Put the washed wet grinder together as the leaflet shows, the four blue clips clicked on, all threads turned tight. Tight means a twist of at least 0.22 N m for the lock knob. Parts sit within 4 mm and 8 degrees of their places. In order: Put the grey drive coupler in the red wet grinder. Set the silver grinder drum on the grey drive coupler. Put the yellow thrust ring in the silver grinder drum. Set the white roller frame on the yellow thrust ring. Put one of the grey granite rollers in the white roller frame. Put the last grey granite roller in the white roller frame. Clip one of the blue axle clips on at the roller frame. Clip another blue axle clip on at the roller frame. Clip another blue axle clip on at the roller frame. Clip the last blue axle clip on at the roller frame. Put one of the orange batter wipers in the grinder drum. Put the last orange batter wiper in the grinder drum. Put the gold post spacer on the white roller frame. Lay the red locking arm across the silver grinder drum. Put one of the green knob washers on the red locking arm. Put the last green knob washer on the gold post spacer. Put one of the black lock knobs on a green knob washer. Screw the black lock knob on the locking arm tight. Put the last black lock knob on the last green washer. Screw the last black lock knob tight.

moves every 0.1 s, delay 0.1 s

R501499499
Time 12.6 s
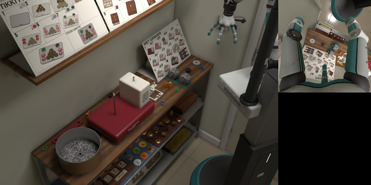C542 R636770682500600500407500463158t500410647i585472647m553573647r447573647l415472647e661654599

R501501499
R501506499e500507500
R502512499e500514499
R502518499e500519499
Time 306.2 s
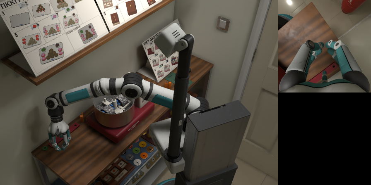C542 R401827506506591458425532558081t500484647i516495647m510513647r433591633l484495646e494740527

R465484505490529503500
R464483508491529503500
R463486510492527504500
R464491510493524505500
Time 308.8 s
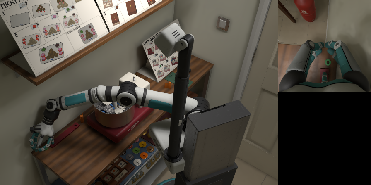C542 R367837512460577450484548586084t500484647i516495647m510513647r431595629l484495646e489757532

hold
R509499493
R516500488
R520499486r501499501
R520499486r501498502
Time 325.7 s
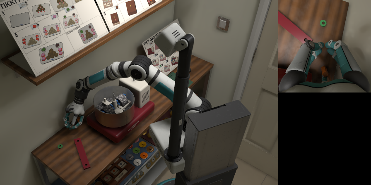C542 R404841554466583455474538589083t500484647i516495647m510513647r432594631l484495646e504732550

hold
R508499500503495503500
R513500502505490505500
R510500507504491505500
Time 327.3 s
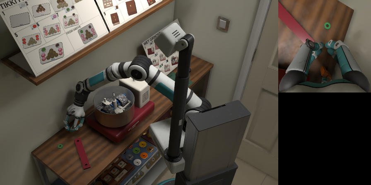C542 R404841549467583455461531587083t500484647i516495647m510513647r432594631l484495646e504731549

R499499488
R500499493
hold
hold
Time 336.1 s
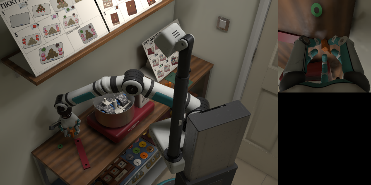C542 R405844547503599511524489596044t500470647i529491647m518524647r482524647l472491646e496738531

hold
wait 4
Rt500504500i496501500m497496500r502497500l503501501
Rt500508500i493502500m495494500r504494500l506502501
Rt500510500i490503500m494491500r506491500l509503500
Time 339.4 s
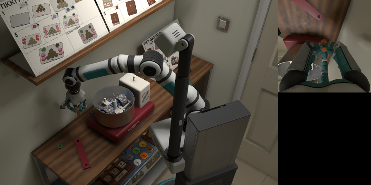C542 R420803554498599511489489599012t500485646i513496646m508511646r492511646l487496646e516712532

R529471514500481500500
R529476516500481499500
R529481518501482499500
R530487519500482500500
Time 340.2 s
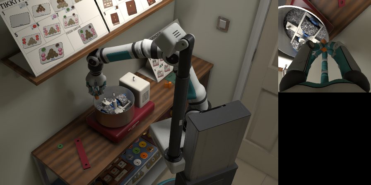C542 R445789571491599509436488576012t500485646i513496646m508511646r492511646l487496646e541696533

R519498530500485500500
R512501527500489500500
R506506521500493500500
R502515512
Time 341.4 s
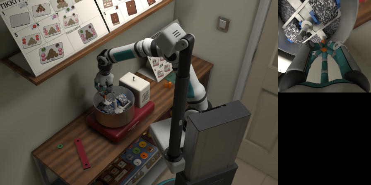C542 R452802585490599507421488560012t500485646i513496646m508511646r492511646l487496646e541697539

Rm492480486
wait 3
R502499500500501500500
R502500500500503499500m493480487r507481488l522506484
R502501500500503499500
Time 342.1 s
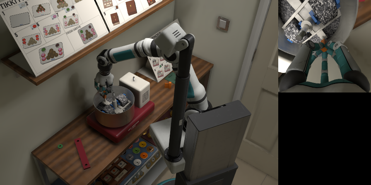C542 R452802586490599507422488561012t500485646i513496646m508511646r492511646l487496646e541697539

R501503499500502500500
R501504499
R502505499
R502505499
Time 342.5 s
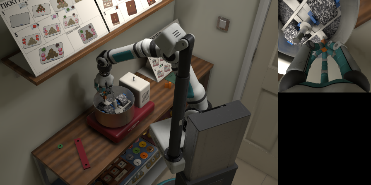C542 R452804586491599507423488563012t500485646i513496646m508511646r492511646l487495646e540698539

R502506499
R501499500500500500500
hold
hold
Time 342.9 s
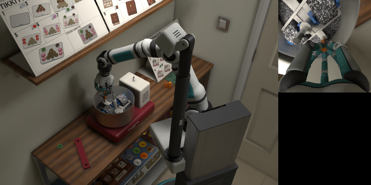C542 R452804586491599508423488563012t500485646i513496646m508511646r492511646l487496646e540698540

hold
Rt500519488i476505483r506481488
hold
hold
R502498499
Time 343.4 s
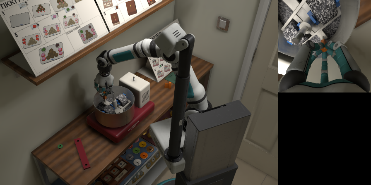C542 R452804586491599508423488563012t500485646i513496646m508511646r492511646l487496646e540698540

R502497499
R502495499
R501494499
R501495500
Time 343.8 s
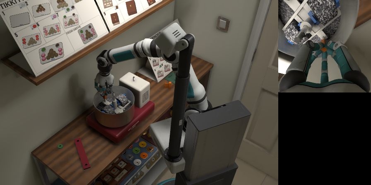C542 R452803586491599508423488563012t500485646i513496646m508511646r492511646l487496646e541698539

Rm494480488r506482489
R501499500499500500500
R501499499
hold
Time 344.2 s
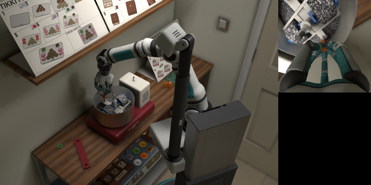C542 R452802586491599507423489563012t500485646i513496646m508511646r492511646l487496646e541698539

hold
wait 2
R501499500498499498500
R501500500497499498500
R501503500498499499500
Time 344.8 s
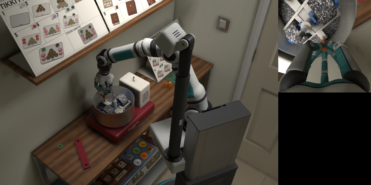C542 R452802585492600505423490563012t500485646i513496646m508511646r492511646l487496646e540698540

R502504499
R502504499
R502504499
R501505500
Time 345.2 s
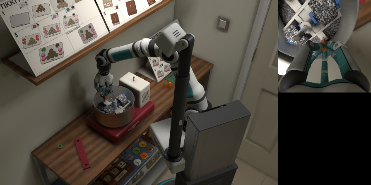C542 R452804585493600503422492562012t500485646i513496646m508511646r492511646l487496646e539699541

R501505500
R501504500
R501503499
R502504499
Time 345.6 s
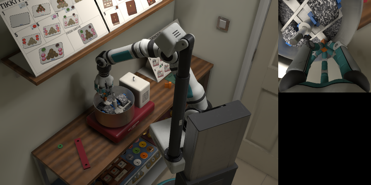C542 R452807586493600503422492562012t500485646i513496646m508511646r492511646l487496646e538699541

R502504499m495480488r505482489
R501504500
R501504500
R501504500
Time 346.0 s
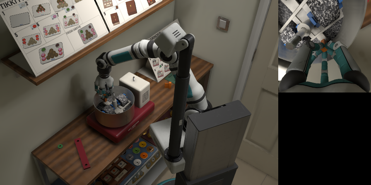C542 R452809586493600503422492562012t500485646i513496646m508511646r492511646l487496646e537700542

R502504499
R502502499
hold
Rt500520487i476504483r505482490l523505485
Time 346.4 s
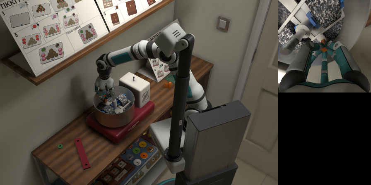C542 R452811586493600504422492562012t500485646i513496646m508511646r492511646l487496646e537700542

hold
Rt500514491i482503489m495487492r505488493l516504490
Rt500504498i495501497m499496498r501496498l505501497
Rt500499500i501500500m501500500r500500499l500500499
Rr499500500l499500500
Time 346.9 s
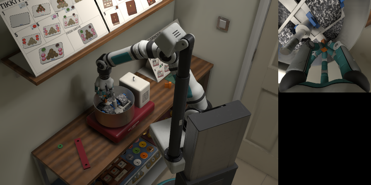C542 R452811586493600504422492562014t500484646i514495646m508512647r491512647l486495646e537700542

Rm500500499r499500500
Rt500499500i500500499m500500499r499500500
Rt500497499i502499499m502502499r498502499l498499499
Ri503499499r498502499l497499499
R501498499t500498500m502502500r498503500
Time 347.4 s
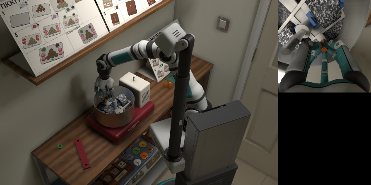C542 R452811586493600503422492562019t500481646i516495646m510514646r490513646l484495646e537700542

Rt500500501i501499500l499499500
hold
Rt500501500
R501498500m501501501r499503501
hold
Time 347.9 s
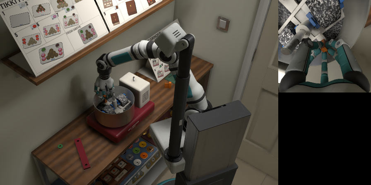C542 R452811585493600504422492562021t500481647i517494646m511514646r489514646l482494645e537700542

hold
R501497500
R501489500t500496500i504499501m503505501r496507501l496499501
R501479500t500492500i508498501m505508500r494511501l492498501
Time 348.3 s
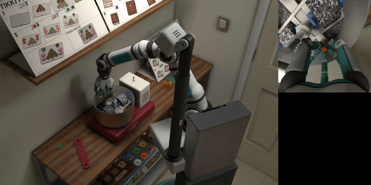C542 R452810585493600504422492562022t500481646i517494646m512515647r488515646l482494645e537700542

R502471500t500490500i510497501m506508500r492512501l490497501
R502468499r496505500
R503469499t500495500m502503500r499501500
R505472502500501500500r501498500
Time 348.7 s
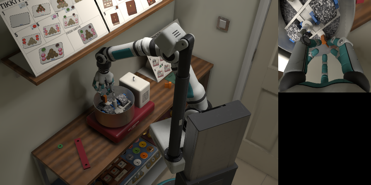C542 R452801586493600504422492562041t500473646i525492647m516522647r482525647l475491646e541698540

R513483509500502500500i501500500
R521493517500502500500
R530498526499504500500
R536498534499505500500
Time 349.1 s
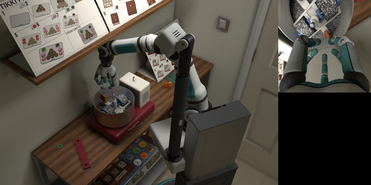C542 R457792590493600504423492564044t500470646i528491647m518524647r482524647l472491647e545696539

R538498537499506500500
R538498538499507500500
R537496538500508500500
R538495538500508500500
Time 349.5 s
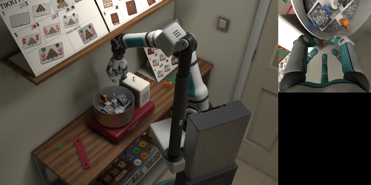C542 R472791606493600502430493571044t500470646i528491647m518524647r483524647l472491647e551695542

R539497537499508500500
R540500536499508500500
R541505533499509500500
R542509530499509500500
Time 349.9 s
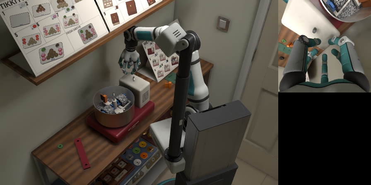C542 R489790622492600501439494579044t500470646i528491647m518524647r483524647l472491647e555695547

R543515527500508500500
R543520524500508500500
R543524521499508500500
R543526519499508501500
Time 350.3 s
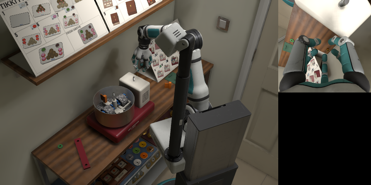C542 R507797635492600501450495586044t500470646i528491647m518524647r483524647l472491647e558696552

R542528518500507501500
R541529517500507500500
R540530516500507500500
R540531515500506500500
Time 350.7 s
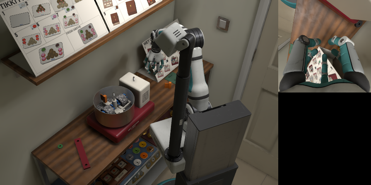C542 R523808642491600500458496591044t500470646i528491647m518524647r483524647l472491647e562698559

R540532514500506500500
R538531513500505500500
R534528512500504500500
R529524510500504500500
